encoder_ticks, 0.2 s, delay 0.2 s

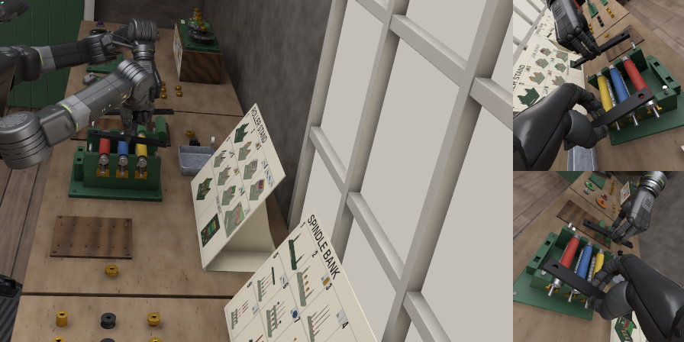R joints 117 28 -82 85 122 -75 -35, 508 -16 179, 0 0 -100, -8 100 0, 16, tips 16 31 124, 24 62 125, 7 62 125, -10 43 56, -22 42 51. L joints 104 56 -62 106 107 -81 -12, 484 184 172, 1 0 -100, -42 91 0, 16, tips 15 -31 124, 23 -63 125, 6 -63 125, -11 -43 56, -22 -42 51. Torso joints 146. Base. Camera 869 -1571 918, -1 90 -45, 98 9 15
3380,2365,1119,3009,3441,1193,1648,16,16,31,124,24,62,125,7,62,125,-10,43,56,-22,42,51,3234,2683,1340,3251,3265,1125,1914,16,15,-31,124,23,-63,125,6,-63,125,-11,-43,56,-22,-42,51,146,0,0,2048

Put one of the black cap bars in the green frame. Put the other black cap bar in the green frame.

3342,2329,1134,2996,3459,1160,1555,1,19,58,113,21,47,119,6,48,119,-10,43,56,-22,42,50,3219,2660,1333,3305,3299,1140,1884,1,17,-58,113,22,-48,120,5,-49,119,-11,-44,55,-21,-41,51,147,0,0,2048
